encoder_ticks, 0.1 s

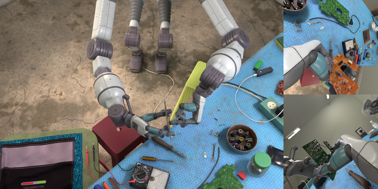R joints 98 7 -35 51 135 -38 -26, 1036 121 130, -7 100 -2, 90 7 44, 67, tips 53 -7 151, 21 113 156, 7 48 133. L joints 104 34 -41 81 69 -72 120, 1009 140 121, 32 -90 -29, -42 -41 81, 0, tips 30 -53 100, 26 -58 153, 8 -54 93. Torso joints 169. Camera 1746 44 1397, -56 -3 -83, -6 100 0
3163,2132,1648,2633,3585,1615,1752,67,53,-7,151,21,113,156,7,48,133,3226,2438,1585,2967,2835,1225,3410,0,30,-53,100,26,-58,153,8,-54,93,169

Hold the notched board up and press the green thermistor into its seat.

3158,2124,1645,2646,3582,1635,1756,52,49,16,155,23,91,157,6,58,142,3228,2426,1578,2964,2832,1227,3410,0,30,-55,100,25,-67,155,8,-55,94,169
